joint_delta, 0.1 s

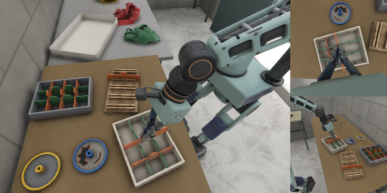R joints -79 39 -76 119 57 39 153, 515 138 95, 37 0 -93, -3 -100 -1, 3. Torso joints 305. Camera 627 326 569, -29 -54 -79, -90 44 3

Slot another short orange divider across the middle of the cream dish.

R507510508503522494483497
